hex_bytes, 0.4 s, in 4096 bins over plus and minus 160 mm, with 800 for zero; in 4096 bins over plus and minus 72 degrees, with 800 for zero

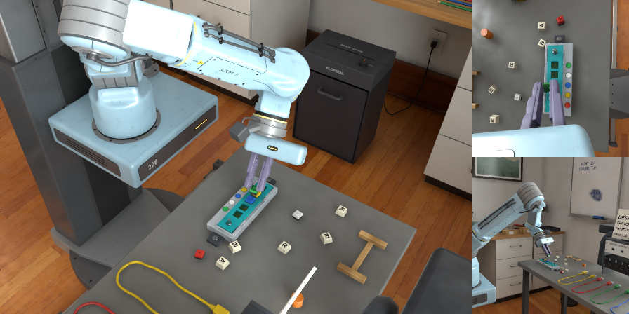R 29 639 604, -26 77 -58, -91 0 41, 11. Camera 1529, 0 69 72, 100 0 0

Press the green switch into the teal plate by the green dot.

8D08A29BE7488248DEE99
